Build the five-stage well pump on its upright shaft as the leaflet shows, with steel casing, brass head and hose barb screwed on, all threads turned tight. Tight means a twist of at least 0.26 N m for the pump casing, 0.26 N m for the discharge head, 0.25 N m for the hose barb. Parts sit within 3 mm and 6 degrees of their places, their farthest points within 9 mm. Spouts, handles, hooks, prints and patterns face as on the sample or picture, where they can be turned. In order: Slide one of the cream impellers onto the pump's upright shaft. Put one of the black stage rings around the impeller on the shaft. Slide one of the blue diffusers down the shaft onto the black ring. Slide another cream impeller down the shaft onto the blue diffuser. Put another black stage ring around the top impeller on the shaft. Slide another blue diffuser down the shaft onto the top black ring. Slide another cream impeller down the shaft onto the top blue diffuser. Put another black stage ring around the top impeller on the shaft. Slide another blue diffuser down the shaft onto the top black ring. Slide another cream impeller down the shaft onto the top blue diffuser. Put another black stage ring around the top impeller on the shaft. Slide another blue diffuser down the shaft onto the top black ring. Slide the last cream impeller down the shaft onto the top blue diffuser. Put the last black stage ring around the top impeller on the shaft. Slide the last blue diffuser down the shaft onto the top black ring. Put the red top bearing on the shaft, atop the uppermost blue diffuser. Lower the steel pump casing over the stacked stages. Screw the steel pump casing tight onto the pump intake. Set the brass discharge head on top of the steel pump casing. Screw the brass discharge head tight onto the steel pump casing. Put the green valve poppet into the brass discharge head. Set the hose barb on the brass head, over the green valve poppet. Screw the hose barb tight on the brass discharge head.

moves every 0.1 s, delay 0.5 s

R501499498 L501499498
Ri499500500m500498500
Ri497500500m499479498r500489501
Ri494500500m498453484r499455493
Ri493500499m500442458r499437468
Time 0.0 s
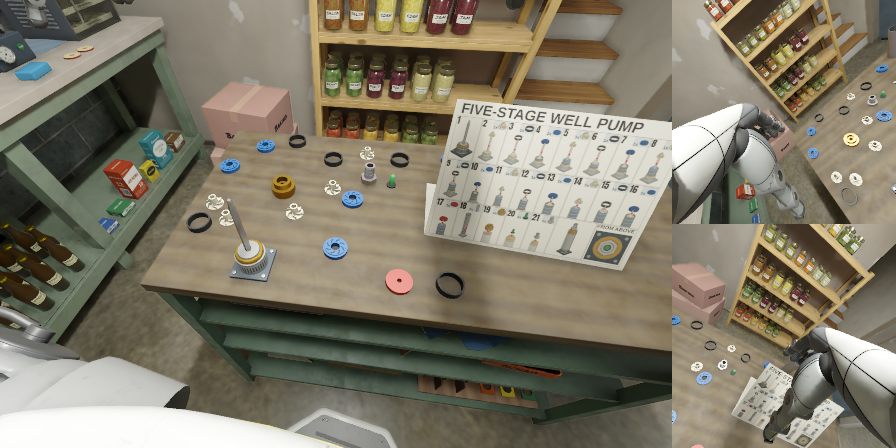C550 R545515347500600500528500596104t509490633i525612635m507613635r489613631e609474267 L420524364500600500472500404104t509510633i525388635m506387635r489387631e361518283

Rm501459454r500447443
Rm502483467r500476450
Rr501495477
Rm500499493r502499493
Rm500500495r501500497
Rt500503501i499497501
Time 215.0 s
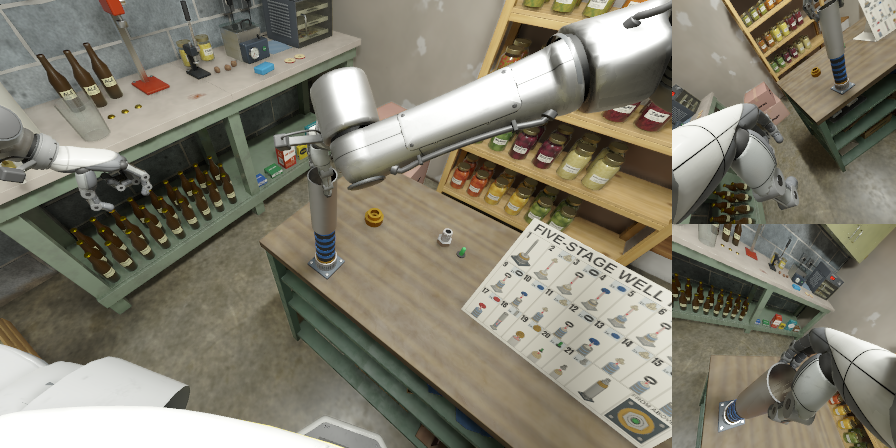C550 R494597363500600500478500598053t512511634i526580635m507580635r489546560e581517311 L385613363505600494427500431037t513486628i516412629m507453580r489457571e351553264

R501504498t503538492
R501503498t503538492
R501503498t503538492
R501503498t503538492
R501503498t503538492
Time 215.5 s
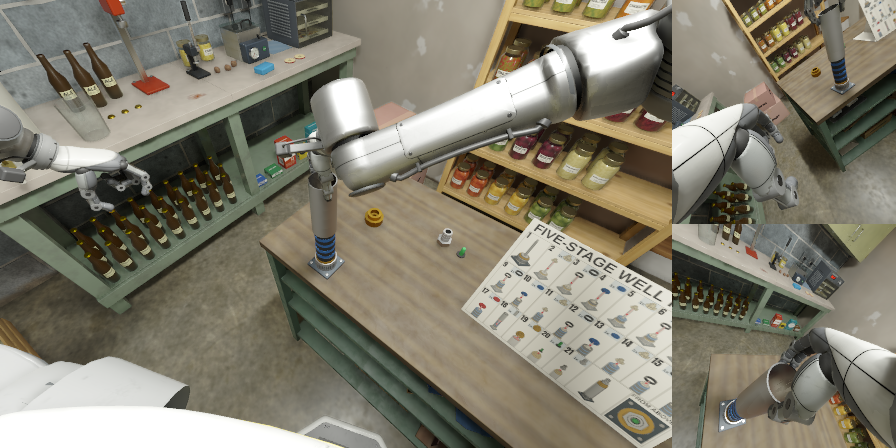C550 R494600363500600500479500598053t512511634i526580635m507581635r489546560e581519312 L385613363505600494427500431037t513486628i516412629m507453580r489457571e351553264

R500503498t503538492
R500503499t503538492
R501504499t503538492
R501504498t503538492
R501504498t503538492
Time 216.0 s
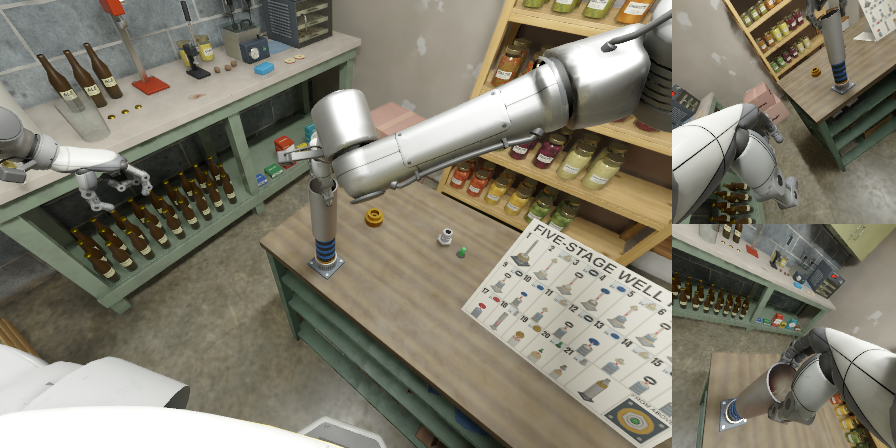C550 R494603363500600500478500598053t512511634i526580635m507581635r489546560e581521313 L385613363505600495427500431037t513486628i516412629m507453580r489457571e351554264

R501503498t503538492
R501503498t503538492
R501503498t503538492
R501504498t503538492
R501504498t504538492
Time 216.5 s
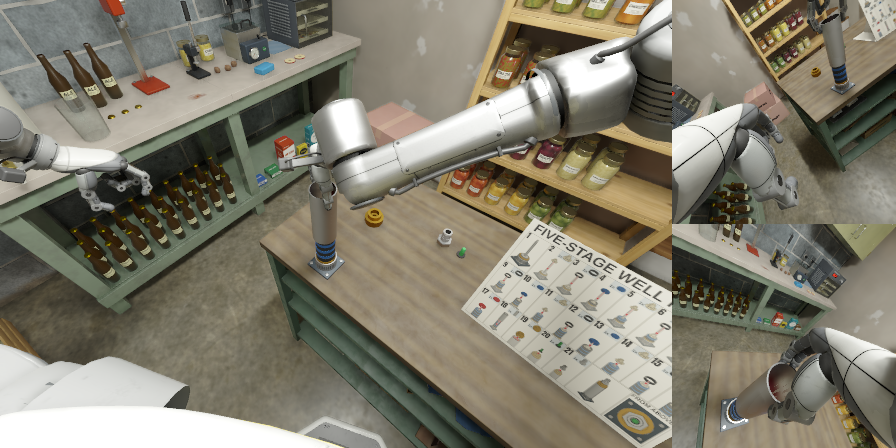C550 R494606363500600500478500598053t512511634i526580635m507581635r489546560e581523313 L385613363505600494427500431037t513486628i516412629m507453580r489457571e351554264

R501504498t504538492
R501503498t504538492
R501503499t504538492
R501503499t504538492
R500503498t504538492
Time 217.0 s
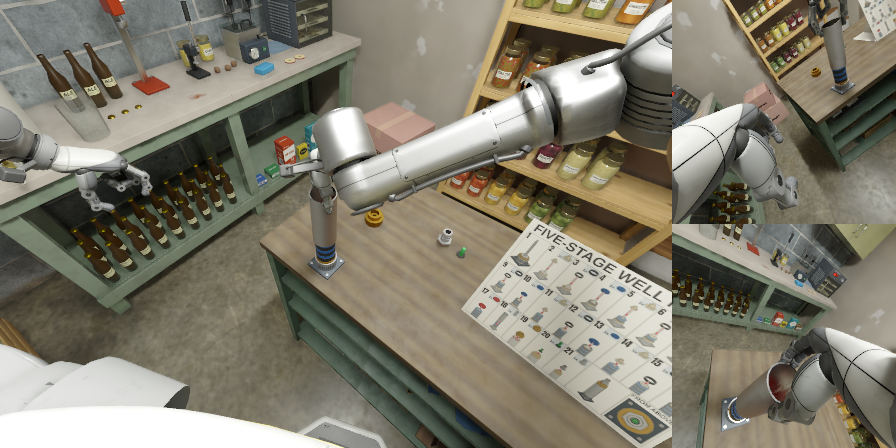C550 R494609363500600500478500598053t512511634i526580635m507581635r489546560e581526314 L385613363505600495427500431037t513486628i516412629m507453580r489457571e351554264

R500503498t504538492e496502501
R501504498t504538492e496502501
R501504498t504538492
R501503498t504538492
R501503499t504538492
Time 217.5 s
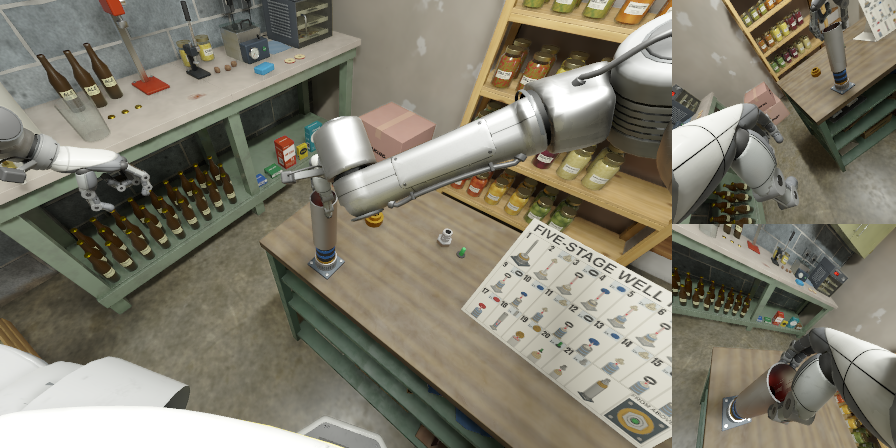C550 R494612363500600500478500598053t512511634i526580635m507581635r489546560e581529314 L385613363505600495427500431037t513486628i516412629m507453580r489457571e351554264

R501504499t504538492
R501504498t504538492
R501503498t504538492
R501503498t504538492
R501503498t504538492
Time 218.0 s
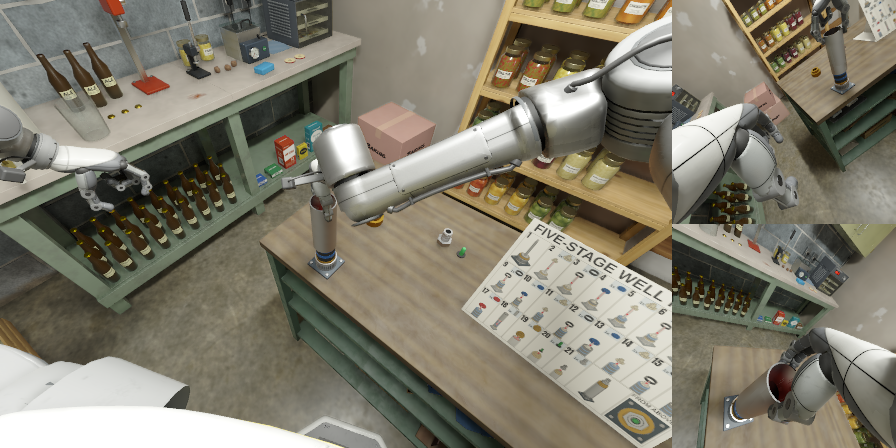C550 R494615363500600500479500598053t512511634i526580635m507581635r489546560e580530315 L385613363505600494427500431037t513486628i516412629m507453580r489457571e351553264

R501504498t504538492
R501504498t504538492
R501503498t504538492
R501503499t504538492
R500503499t504538492
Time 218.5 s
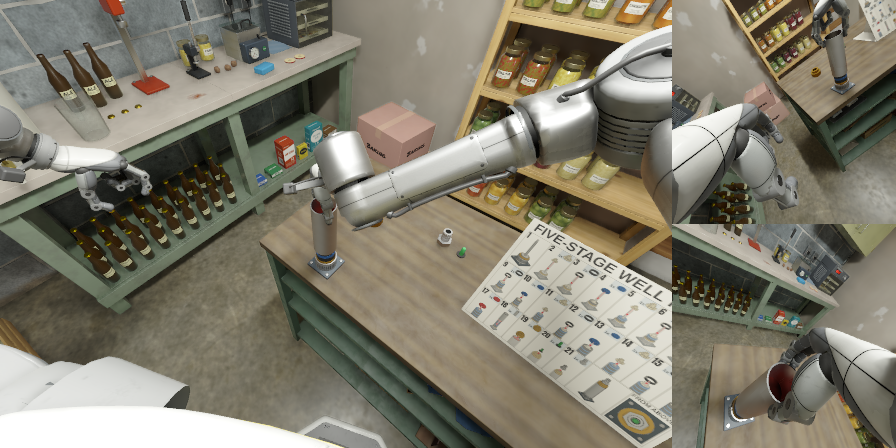C550 R494618363500600500478500598053t512511634i526580635m507581635r489546560e580533315 L385613363505600495427500431037t513486628i516412629m507453580r489457571e351553264

R500503498t504538492
R501503498t504538492
R501504498t504538492i496480496
R501504499t504538492
R501504499t504538492i497480495
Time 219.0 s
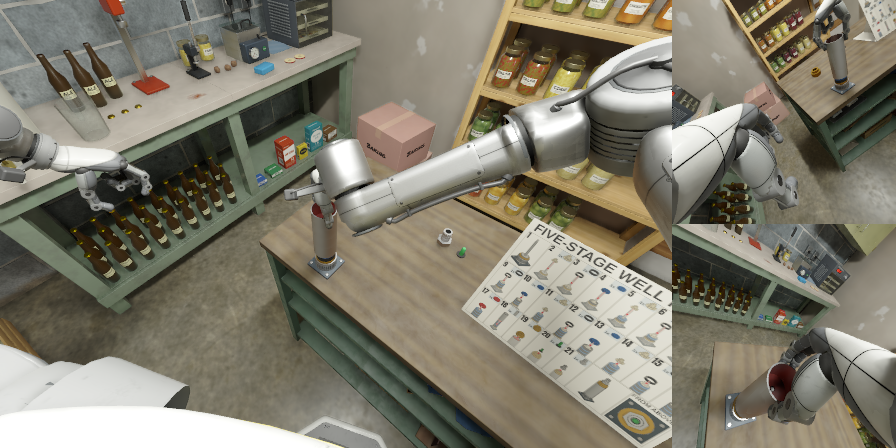C550 R494621363500600500478500598053t512511634i526580635m507581635r489546560e580535315 L385613363505600494427500431037t513486628i516412629m507453580r489457571e351553264

R501503498t504538492e495501501
R501503498t504538492
R501503498t504538492
R501503498t504538492
R501502498t504538492
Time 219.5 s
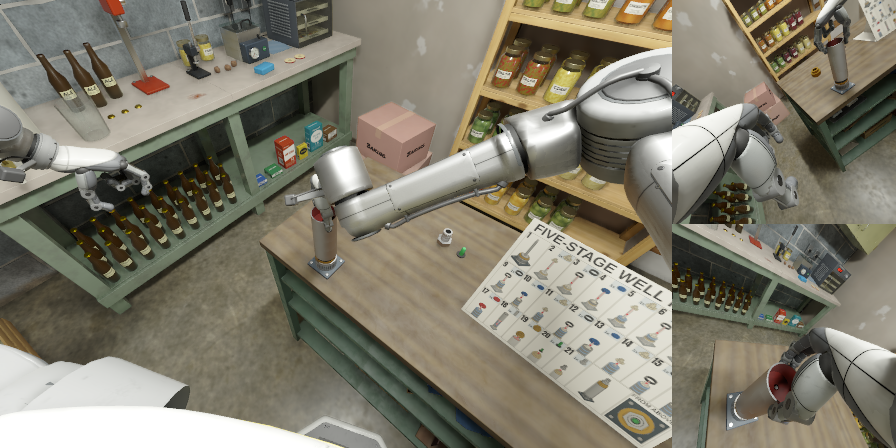C550 R494624363500600500478500598053t512511634i525580636m507581635r489546560e580538316 L385613363505600495427500431037t513486628i516412629m507453580r489457571e351553264

Rt504538492
Rt504538492
R501499498t504538492
Rt504538492
R501499498500507500500t503532494i497483496m500484495
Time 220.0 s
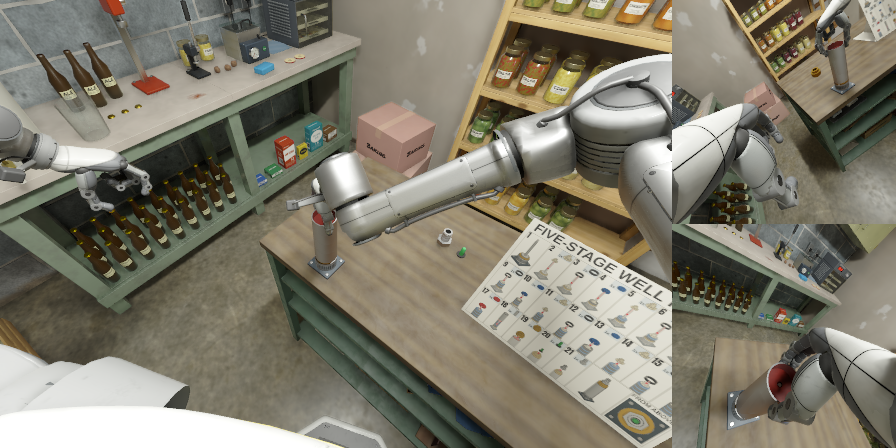C550 R494627363500600500478500598053t512511634i526580636m507580635r489546560e579540316 L385613363505600495427500431037t513486628i516412629m507453580r489457571e351553264

R502499498500518500500t503528496i497485497m500486496
R502499498500533500500t503525496i497486497m500487496e474507504
R502499498500546500500t503523497i498487497m500488496e461508505 Le501500504
R503499497500553499500t502522498i498488498m500489497
R503499497500555499500t502520498m500490497e451515503
R502499496500556499500t502520498i498489498
R502499496500556499500t502520498i498490498m500491498
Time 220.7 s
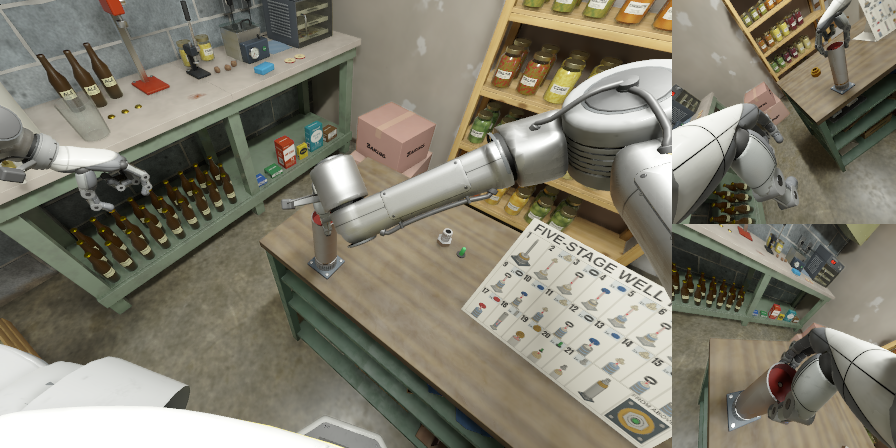C550 R494628363500600500490500600053t512511634i526580636m507581635r489546560e577541316 L385613363505600494427500431037t513486628i516412629m507453580r489457571e351553264

R502499495500548499500t502519498e458515496
R501499495499538499500t502519498e463500495
R501498496500524500500t502519498e474496497
R501498497500510500500t502518498
Rt502518498
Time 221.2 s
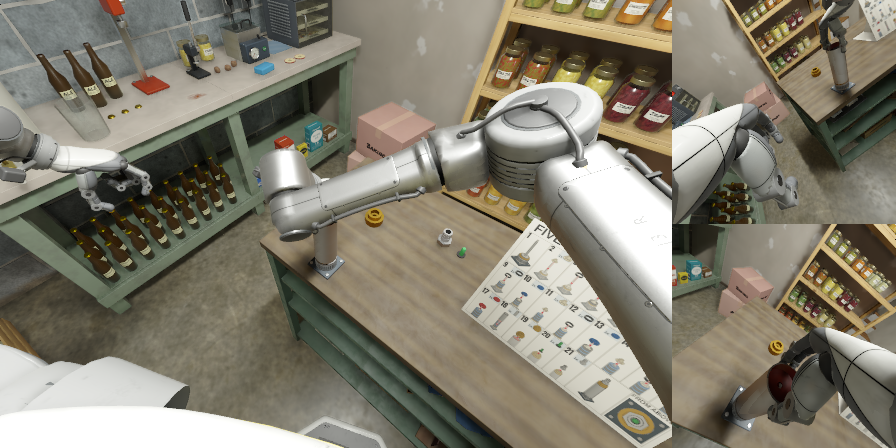C550 R495628363499600500575501566054t512510634i525580636m507581635r489546560e557548318 L385613363505600495427500431037t513486628i516412629m507453580r489457571e351553264

Rt502518498
R501498498
hold
hold
hold
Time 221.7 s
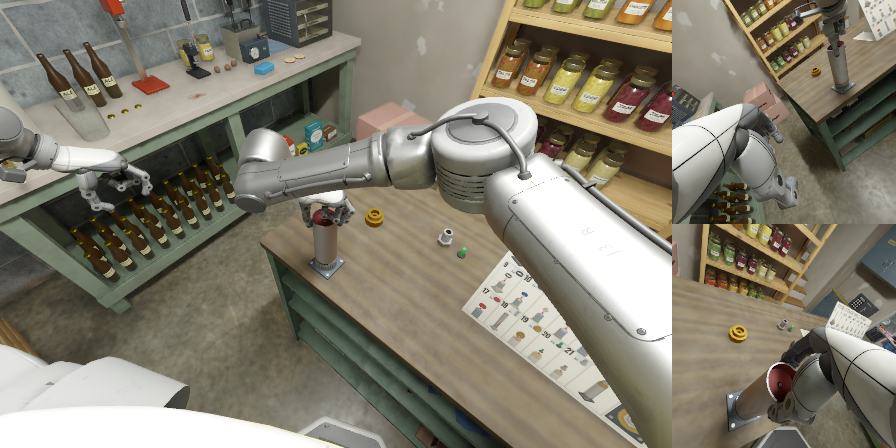C550 R496628362500600500599500513054t512511634i525580636m507581636r489546560e544550316 L386613363505600494427500431037t513486628i516412629m507453580r489457571e351553264

hold
R501499497500501500500t501510500i499494499m500495499
R500500497t500501500i500499500m500499500
R500500497500502501500t500499500i500501500m500501500
R500499497500500501500
R501500498500489500500t500499500i499501500m500501500
R501500499500475500500t500499500
R501499500500461501500t499496500i499504500m500504500
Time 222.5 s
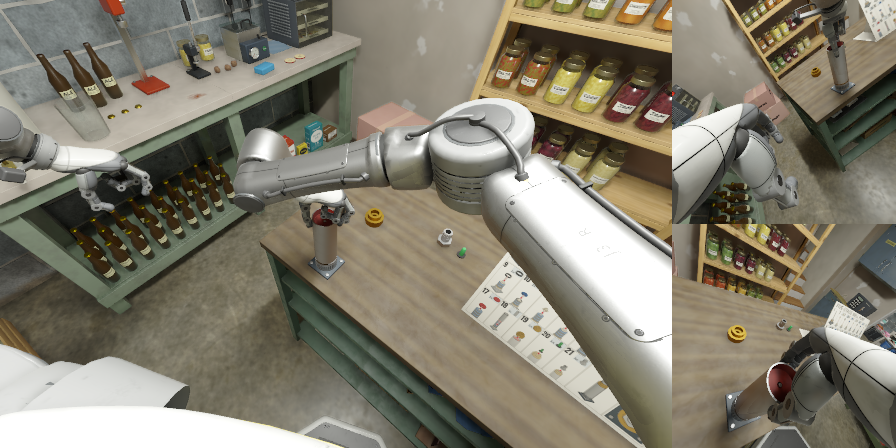C550 R496628362500600500599500512055t512510634i526580636m507581636r489546560e543550316 L386613363505600494427500431037t513486628i516412629m507453580r489457571e351553264

R500499501500451501500i500509500m500509500r500498505e532482504
R500499501500446500500t500499500i500510499r500497507
R499498500500445500500t500502500i501505499m500504499r500497507e538483501
R499499499500445501500t501504500r500499506 Le500500503
R499499499500445502500t501504500i500499500e545488496
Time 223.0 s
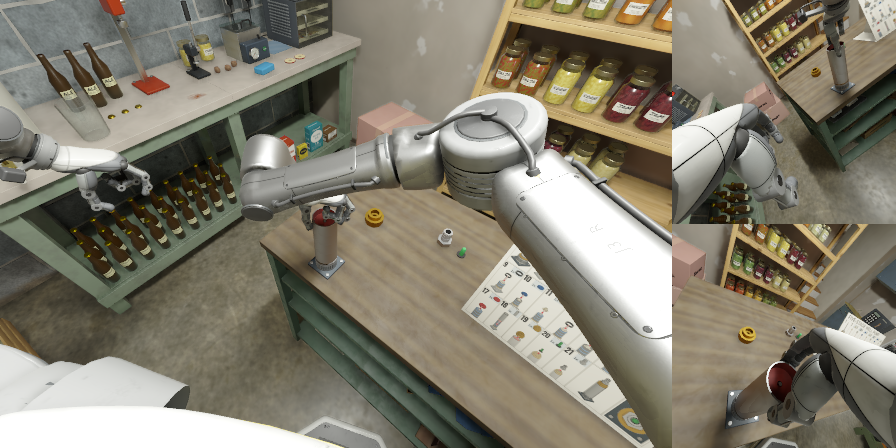C550 R496628362500600500593500536059t512508634i525583636m507583636r489546560e546549317 L386613363505600495427500431037t513486628i516412629m507453580r489457571e351553264

R499500498500445502500
R499496499500445501500e536490494
R500499498500445501500r500500501e527487494
R500498499500446502500t500502500i500498500m500499500
R500499499499455502500t501505500i500494500m500495500
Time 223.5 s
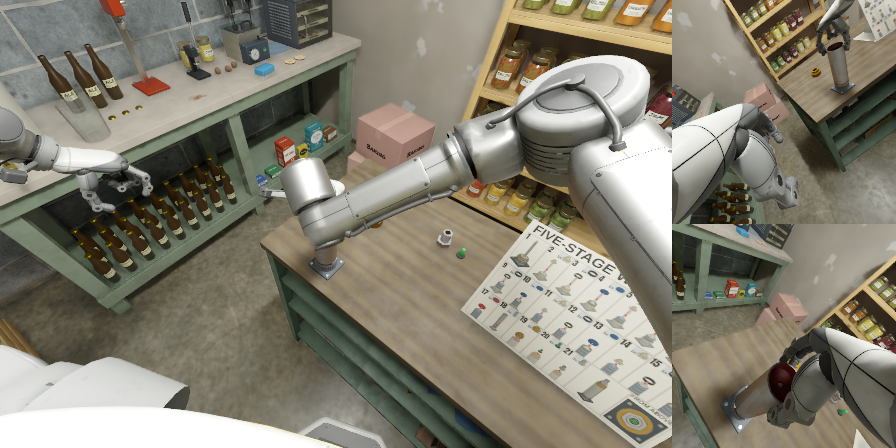C550 R494628363501600499520500598067t512508634i526592635m507591635r489543569e566539318 L385613363505600494427500431037t513486628i516412629m507453580r489457571e351552264

R499498499499467501500t501505500
R500497500500483501500t500501500i500495500m500495500
R500497501500496501500i500495500m500495500
R501498500500502501500t500501500i500495500
R501498500500505501500i500495500m500496500
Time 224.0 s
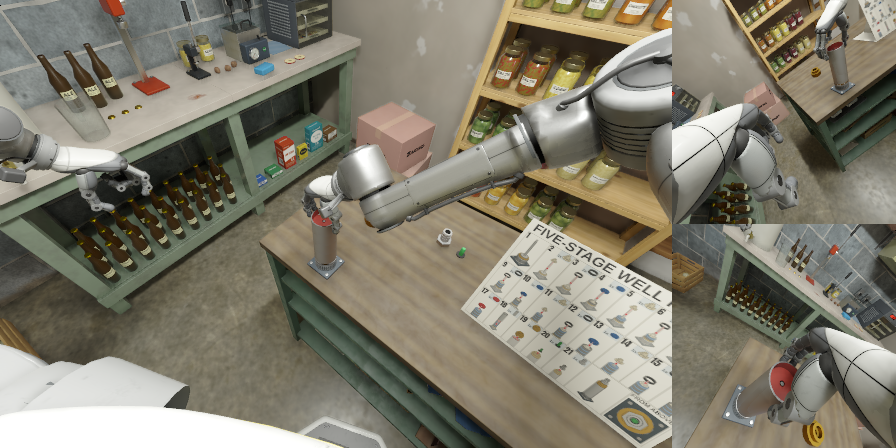C550 R493629362501600500428501570064t512511634i525591635m507591635r489543571e581533315 L385613363505600494427500431037t513486628i516412629m507453580r489457571e350553264

R502499500500512500500i500496500m499500500
R502499500500522500500t500505500i500499500m499499500e510519501
R502499500500537500500t501512499i500497499m500496499r500501498
R503499500500549500500t501518499i499494499m500493499r500500497e495525504
R503499499501554499500t501518498i499493499m500493498r500500497
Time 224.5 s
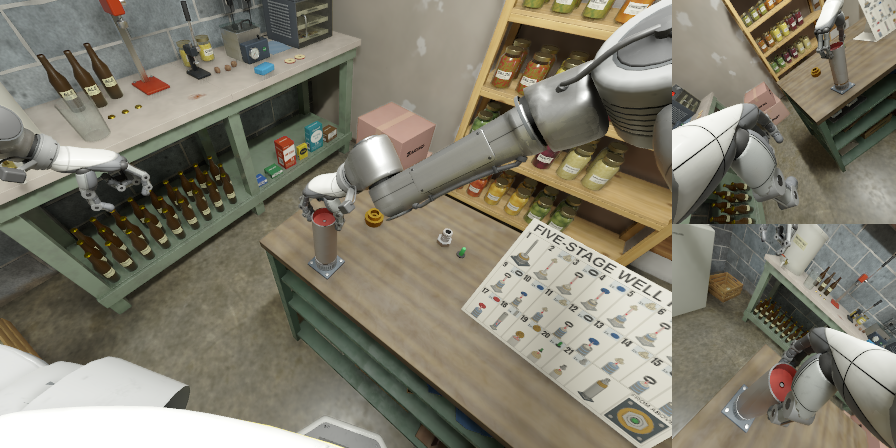C550 R493628362500600500416500554057t512510634i525582635m507584635r489543571e578526315 L385613363505600495427500431037t513486628i516412629m507453580r489457571e351553264

R502499499501555499500t501518498i498490499m500491498r500500497e466511507
R502499499500555499500t501517498r500500497
R503499499500555499500t501517498r500500497e453510506
R503499498500555499500t501518498r500501497 Le501500504
R503499497500555498500t501518498r500501497
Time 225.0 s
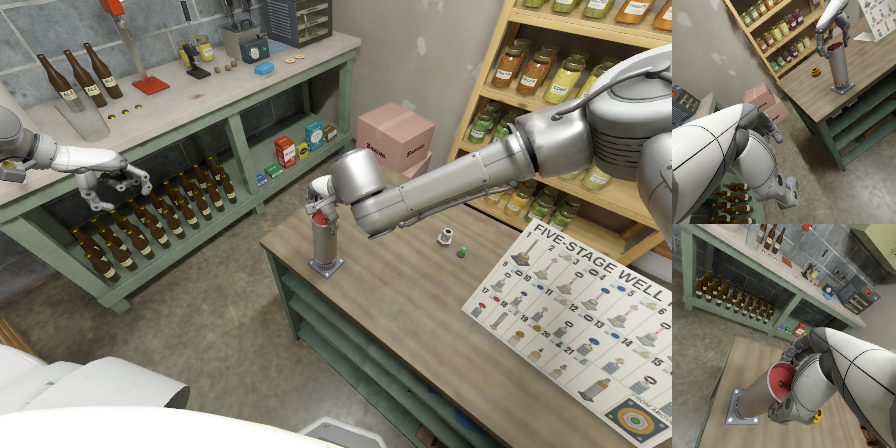C550 R494628363499600499464501593054t512512634i526582635m507583635r489544569e582536315 L385613363505600495427500431037t513486628i516412629m507453580r489457571e350553264

R503499496500555498500t501519499i499492499m500493499r500501497e453520498
R502499496500553499500t501514499i499494499m500495499e456518496 Le501499504
R502498496499542499500t500505500i500498500m500498500r500500501
R502499496499530499500t500499500i499500500m500500499
R501499497500516500500
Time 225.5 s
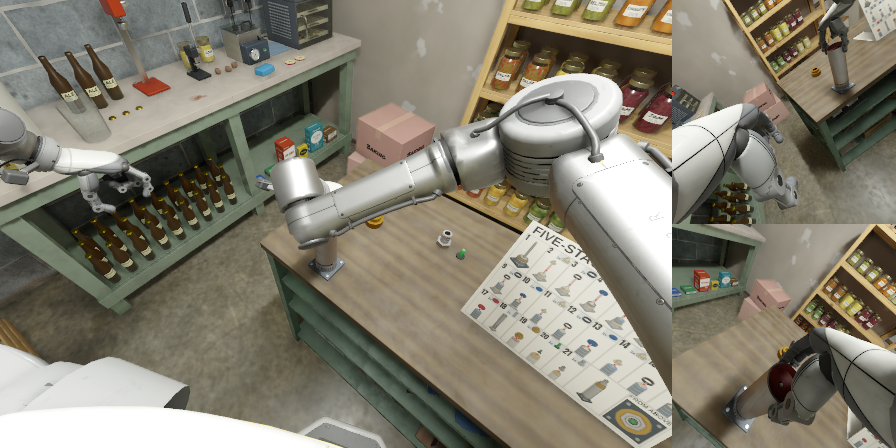C550 R495630363498600500560501580054t512511634i526581635m507582635r489544564e563544318 L385615363505600494427500431037t513486628i516412629m507453580r489457571e351554264

Rt500499500i499501500m500501500
R501499498500490500500i500501500m500501500
R501499499500475500500t500497500i500503500m500503500
R501499500501461500500t499496500i500508500m500507500r500499503e522485504
R500499501501451500500t500498500i500508500m500507500r500499505
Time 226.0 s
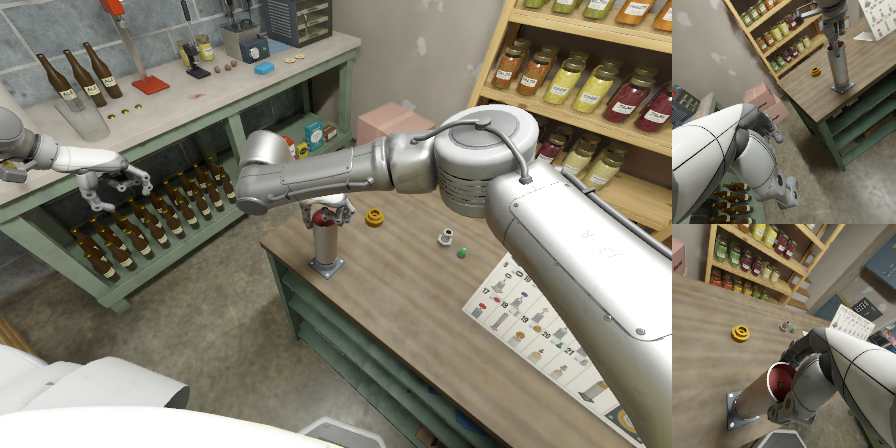C550 R496629362500600500599500515057t512509634i526582636m507583635r489545564e545552316 L386614363505600494427500431037t513486628i516412629m507453580r489457571e351553264

R500499500500445500500t500501500r500499505
R499499499500444501500t501503500r500500504e542483501
R499499499500444501500t501504500 Le500500502
R499499499500445501500r500500502e543487496
R499499498499445501500
